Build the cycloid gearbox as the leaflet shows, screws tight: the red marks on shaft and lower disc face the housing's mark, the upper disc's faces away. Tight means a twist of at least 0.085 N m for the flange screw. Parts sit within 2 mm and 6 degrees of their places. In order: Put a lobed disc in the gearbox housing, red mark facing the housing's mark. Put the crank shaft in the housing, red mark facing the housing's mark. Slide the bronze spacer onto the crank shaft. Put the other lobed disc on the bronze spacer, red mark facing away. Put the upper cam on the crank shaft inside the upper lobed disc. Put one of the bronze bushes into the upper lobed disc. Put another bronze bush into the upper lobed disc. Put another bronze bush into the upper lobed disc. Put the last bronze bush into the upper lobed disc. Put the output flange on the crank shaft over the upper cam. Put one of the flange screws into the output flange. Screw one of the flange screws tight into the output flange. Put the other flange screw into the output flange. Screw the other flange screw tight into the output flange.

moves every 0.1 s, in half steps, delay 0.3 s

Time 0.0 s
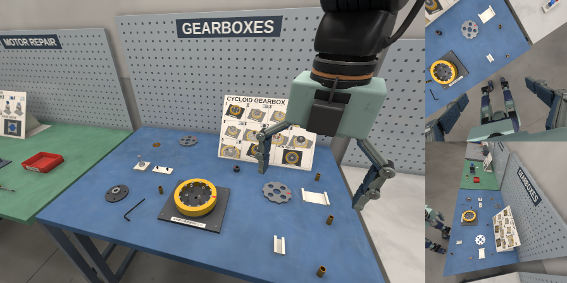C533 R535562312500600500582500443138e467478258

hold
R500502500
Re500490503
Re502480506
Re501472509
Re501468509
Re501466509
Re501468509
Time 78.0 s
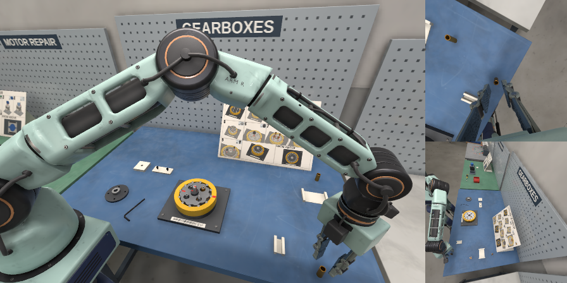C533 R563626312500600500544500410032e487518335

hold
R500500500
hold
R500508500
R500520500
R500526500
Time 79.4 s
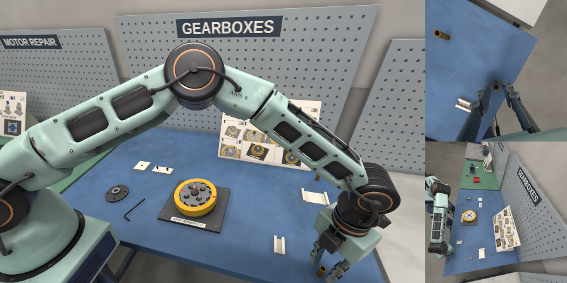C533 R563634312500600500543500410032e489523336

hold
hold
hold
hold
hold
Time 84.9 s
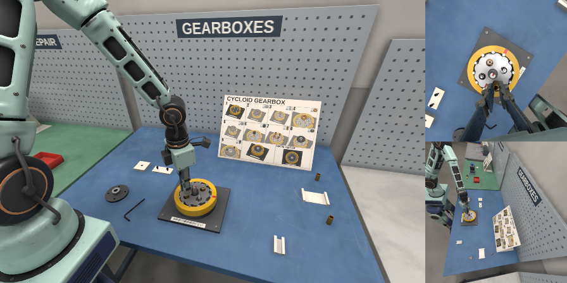C533 R472621369501600501548501413014e422479355

R500510500e506506505
R500510500e507506507
R500512500e507506507
R498510501e506504505
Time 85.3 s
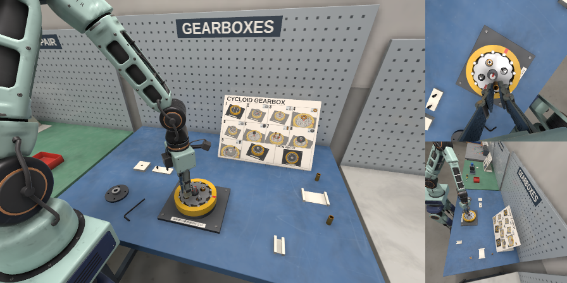C533 R472623369501600502548501413014e423480357

R498510501e506504505
R498508501e505504504
Re503502500
hold
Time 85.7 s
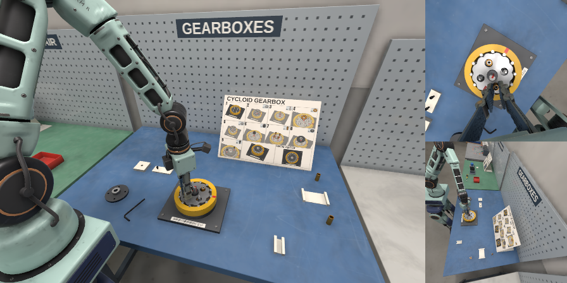C533 R472625369501600501548501413014e425481358

hold
R498500501500500500510
R498500501500500500509
hold
hold
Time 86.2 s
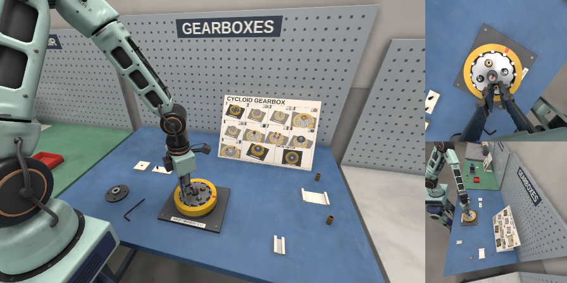C533 R472626369501600501548501413014e425482359

R500490497
R500474500
R500456500
R501444502
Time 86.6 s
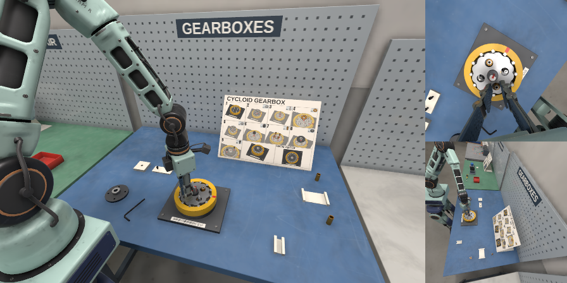C533 R471626369501600501549501413023e425482359

R500448500
R500458500
R500472500
R501482502
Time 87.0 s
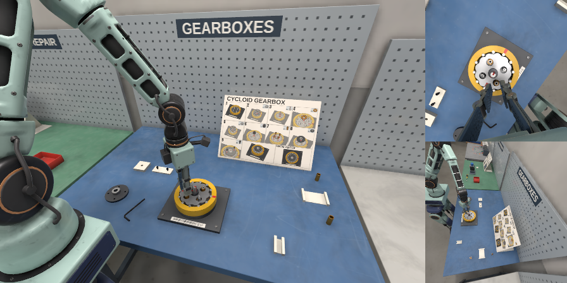C533 R471619369501600502548501413023e420477353

R501490502
hold
R500498500
hold
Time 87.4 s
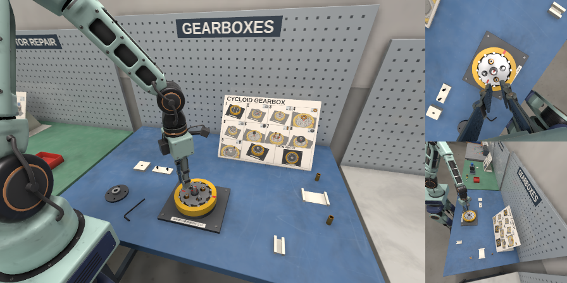C533 R471611369501600502548501413023e417474348

R500500500
B500499500
B500496500
B500491500
B499486500
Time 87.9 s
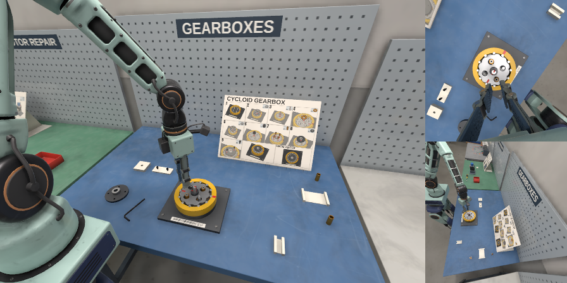C533 R472610369501600501548501413023e416474348

B499481500
B499477500
B499473500
B499471500
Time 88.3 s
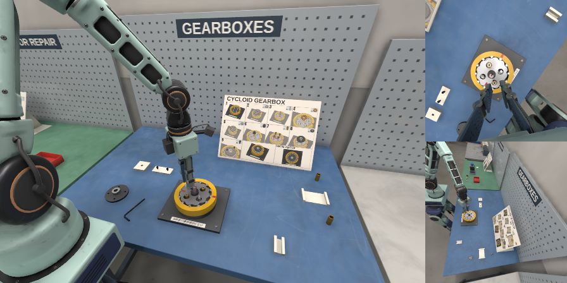C533 R476610368501600501548501413023e420474347

B499468500
B499465500
B499464500
B498463500
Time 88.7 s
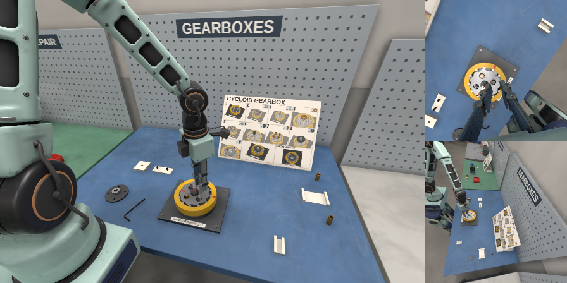C533 R487610364501600501548501413023e430474343

B498463500
B499463500
B499463500
B499466500
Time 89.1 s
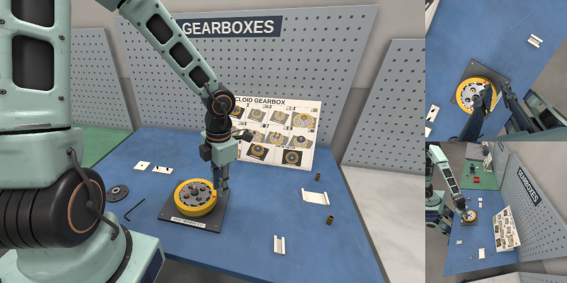C533 R502610359501600501548501413023e445474338

B498467500
B499470500
B499473500
B499477500
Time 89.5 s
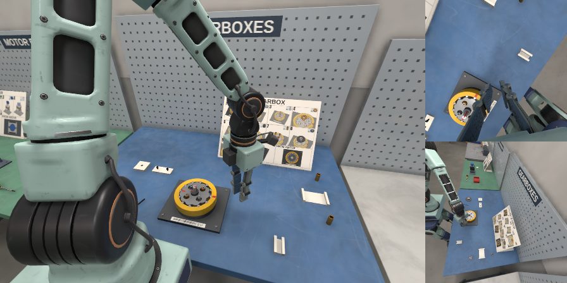C533 R517610354501600501548501413023e460474333

B499481500
B500485500
B500490500
B500495500
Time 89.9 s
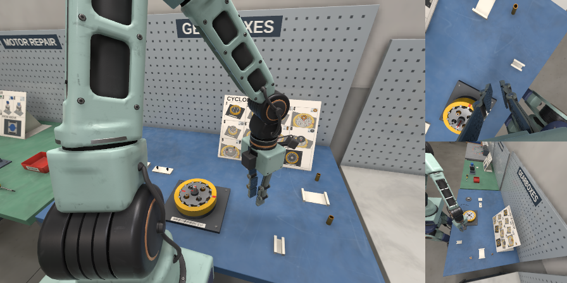C533 R526610350501600501548501413023e471474329

hold
hold
hold
hold
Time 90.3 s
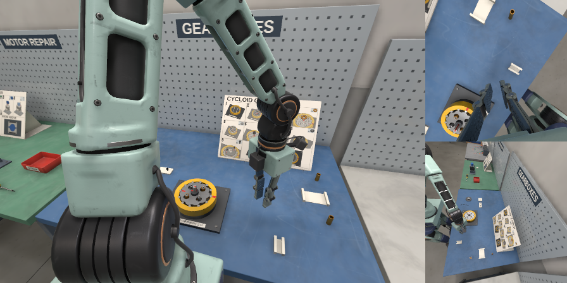C533 R531610349501600501548501413023e476474328

R511500509500496500509
R527500520500492500500
R549502534500488500500
R568502547500484500500
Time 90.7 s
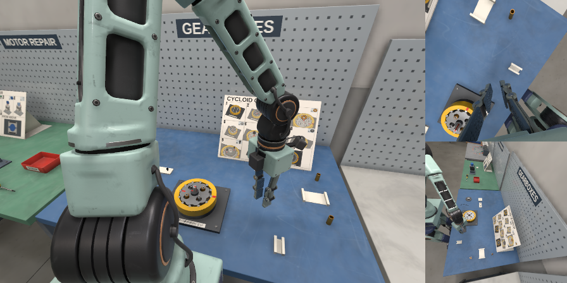C533 R531610349501600501549501413023e476474328

R582504560500480500500
R591504566500476500500
R595504568500474500500
R597502571502474499500
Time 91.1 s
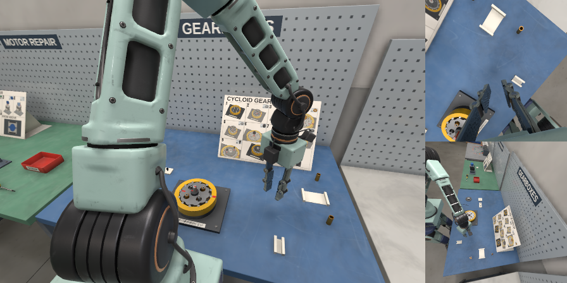C533 R541610356501600501556500417032e481479334

R594502571502476499500e559560542
R596502569502476499500
R596504569502474499500
R597504568502474499500
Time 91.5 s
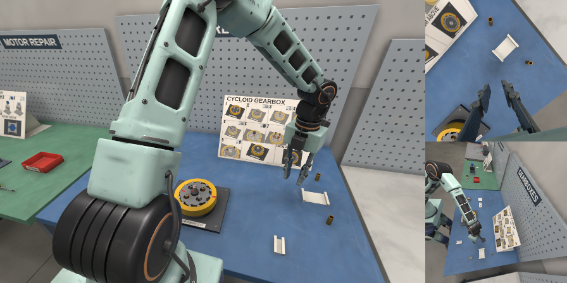C533 R564611372500600500572500431032e494490345

R595504568502474499500
R592508567503474498500
R580518558503478498500
R564532545503486498500
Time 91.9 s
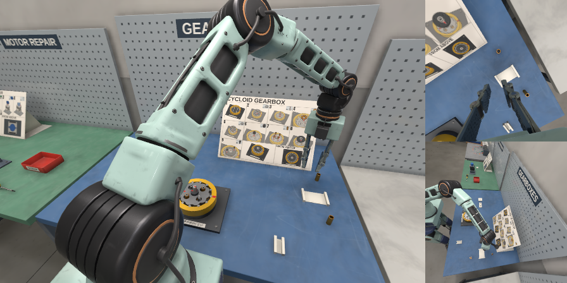C533 R585611386499600499584500446032e509506352

R540544528503492498500
R518552514
R505544507
R501532502
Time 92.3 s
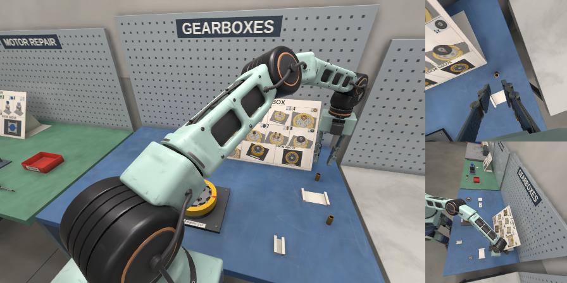C533 R600616397500600499591500458032e526527352

R500520500
R500514500
R500510500
R500506500
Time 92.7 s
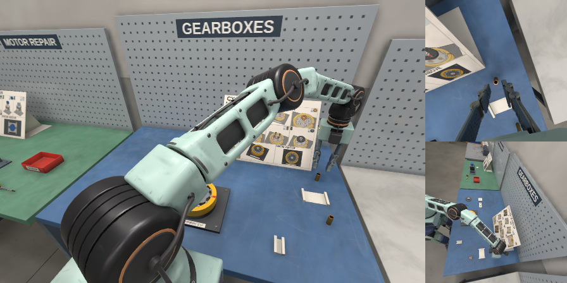C533 R601624398500600500591500459032e529535352

hold
hold
hold
R501514502
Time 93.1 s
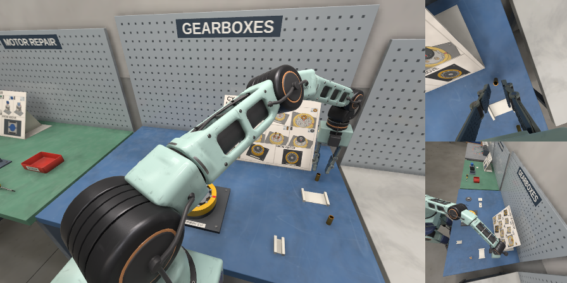C533 R601627398501600500591500459032e529536353

R501526502
R501530502
R501524502
R500520500
R500514500
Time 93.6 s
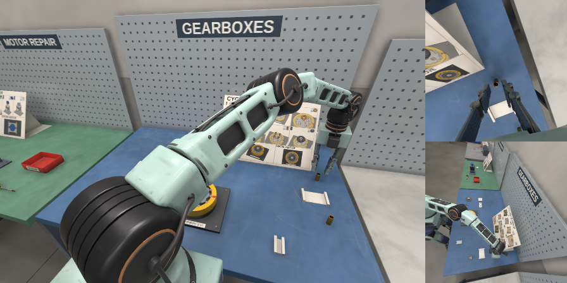C533 R601629398501600500591500459032e529538353

hold
hold
R500500500500500500475
hold
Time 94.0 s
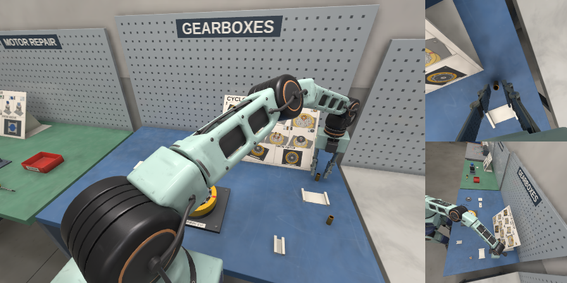C533 R601634399501600500591500459032e530540353

hold
hold
hold
hold
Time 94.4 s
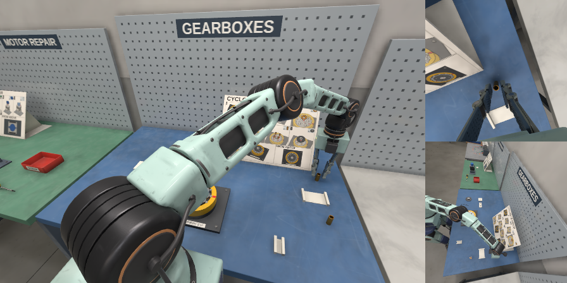C533 R601634399501600500591500459018e530540353

hold
hold
R500486500
R500472500
R500454503
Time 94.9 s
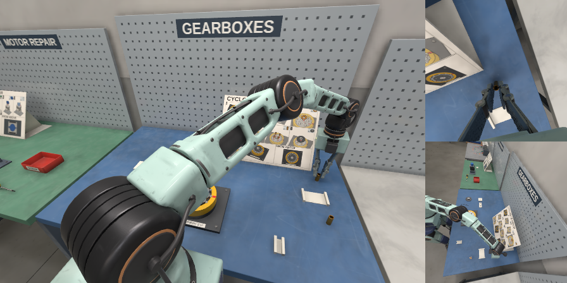C533 R601634399501600500591500459014e530540353

R498442501
R497420500498500501500e487466499
R489402498498498501500
R458408496498492501500
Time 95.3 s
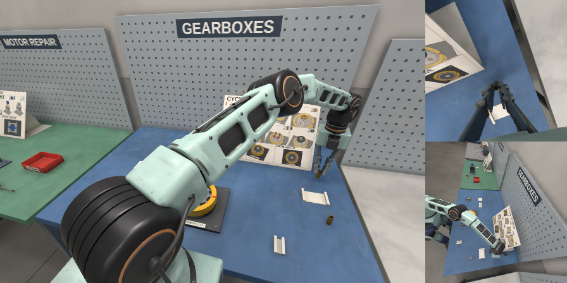C533 R601629399501600501591500459014e529537353

R423430488500484500500
R394462482499478498500
R380486480497474500500
R375498479497472502500
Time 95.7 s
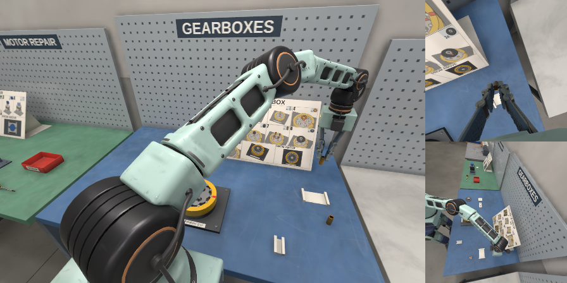C533 R599612399501600500592500460014e523524353

R377500479497474502500
R377500479498474501500
R376500480498472501500e427442473
R376500480498474501500e430450471
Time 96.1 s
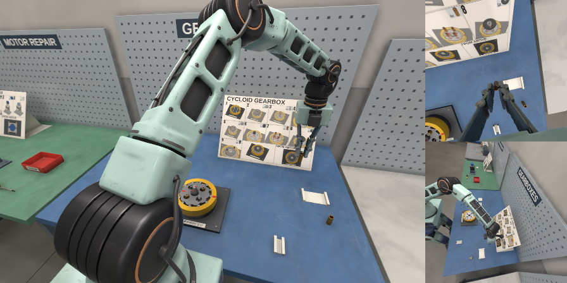C533 R573605395501600501598499479014e503501352

R377500479497474502500e436454465
R377498479500474503500e442458460
R380498480500474503500
R378500481498474501500
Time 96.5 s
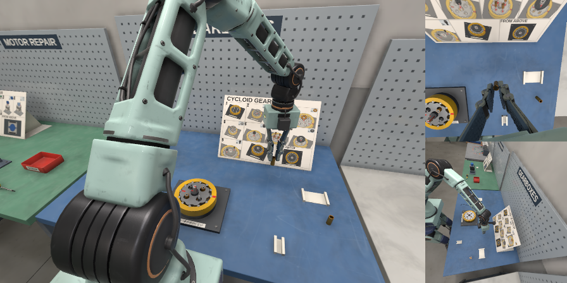C533 R547605391501600501600499498014e487488345

R380500482498474501500
R380500482498476501500
R380498480498474501500
R386498481498474501500
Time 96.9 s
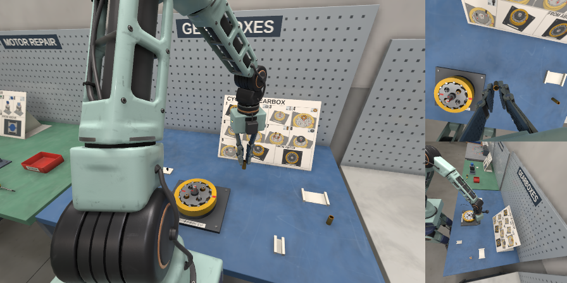C533 R523605387500600501599499516014e475479336

R394500482500476503500
R414504485500478503500
R436506489501482502500
R450514491498490501500
